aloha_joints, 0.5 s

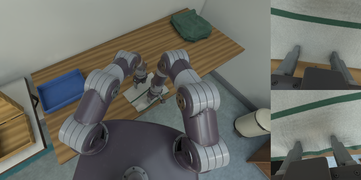R joints -20 57 33 82 0 9 -25, 407 -62 15, 0 0 -100, 72 -70 0, 67. L joints -17 69 28 52 0 31 -116, 514 47 14, 1 0 -100, -72 69 -1, 72. Torso joints 822. Base. Head 8 62. Camera 5 9 878, 46 7 -88, 14 -99 0
[-0.305, 1.201, 0.482, 0.905, -0.005, 0.545, -2.028, 0.76, -0.353, 0.988, 0.568, 1.426, -0.007, 0.160, -0.441, 0.72, 0.822, 0.000, 0.000, 0.000, 0.141, 1.082]

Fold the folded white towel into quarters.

[-0.303, 1.208, 0.480, 0.900, 0.006, 0.547, -2.046, 0.61, -0.352, 1.000, 0.567, 1.416, -0.011, 0.161, -0.442, 0.64, 0.821, 0.000, 0.000, 0.000, 0.141, 1.082]
